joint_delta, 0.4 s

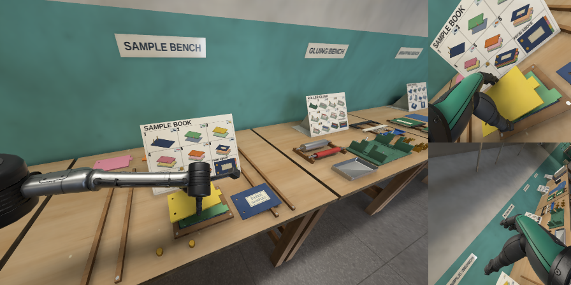R joints 45 78 66 144 81 -104 123, 202 -319 1459, 90 44 8, 41 -89 20, 96, tips 15 -12 123, 21 106 124, 4 106 125, -13 107 122, -28 104 102. L joints 92 25 -99 111 47 -93 103, 469 23 909, 0 5 -100, -96 -27 -1, 96, tips 14 9 123, 21 -106 123, 4 -107 124, -14 -120 116, -31 -112 97. Torso joints 262. Base. Camera 139 -9 1338, 85 -9 -53, -10 -100 1

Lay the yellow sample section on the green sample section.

R500500500500501500500500 L496472498458505519490490t500489502i500508502m500502500r500500500l500500500
